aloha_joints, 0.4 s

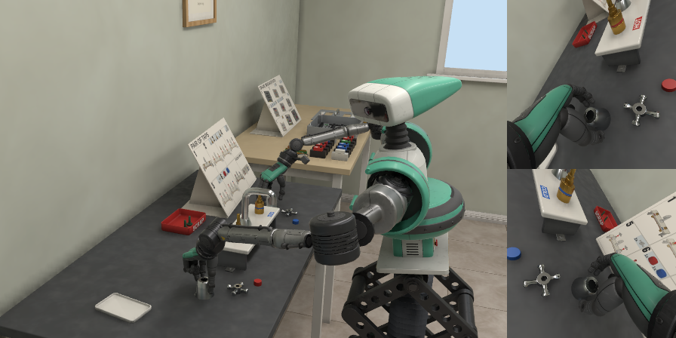R joints 116 78 -121 103 109 -42 -32, 507 -319 38, 0 0 -100, 71 70 0, 60, tips 14 9 124, 24 84 125, 6 84 125, -10 40 66, -21 39 59. L joints 116 78 -121 102 110 -42 -33, 508 321 38, 0 0 -100, -71 71 0, 59, tips 15 -10 124, 24 -84 125, 6 -84 125, -10 -40 66, -22 -39 60. Torso joints 214. Base. Camera -2 1510 812, 29 -90 -33, -95 -31 2
[2.028, 1.366, -2.118, 1.785, 1.919, -0.730, -0.573, 0.62, 0.015, -0.010, 0.124, 0.024, -0.084, 0.125, 0.006, -0.084, 0.125, -0.010, -0.040, 0.066, -0.022, -0.039, 0.060, 2.024, 1.367, -2.114, 1.795, 1.904, -0.726, -0.551, 0.62, 0.014, 0.009, 0.124, 0.024, 0.084, 0.125, 0.006, 0.084, 0.125, -0.010, 0.040, 0.066, -0.021, 0.039, 0.059, 0.214, 0.000, 0.000, 0.000]

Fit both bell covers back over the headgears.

[2.019, 1.365, -2.119, 1.781, 1.921, -0.721, -0.579, 0.62, 0.015, -0.010, 0.124, 0.024, -0.084, 0.125, 0.006, -0.084, 0.125, -0.010, -0.041, 0.065, -0.021, -0.039, 0.059, 2.016, 1.363, -2.118, 1.790, 1.906, -0.717, -0.556, 0.62, 0.015, 0.010, 0.124, 0.024, 0.084, 0.125, 0.006, 0.085, 0.125, -0.010, 0.040, 0.065, -0.021, 0.039, 0.060, 0.215, 0.000, 0.000, 0.000]
